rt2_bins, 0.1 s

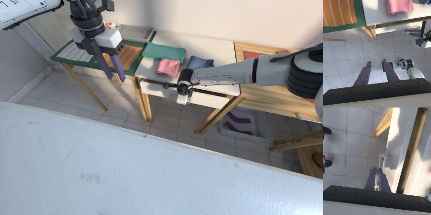R 514 -4 717, 24 0 -97, 97 1 24, 12. L 401 273 962, 0 0 -100, 0 -100 0, 45. Base. Head 14 60. Camera 135 16 1275, 48 12 -87, 25 -97 0

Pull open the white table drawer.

0 121 128 128 128 129 128 255 128 128 128 128 128 128 166 128 128 128 128 128
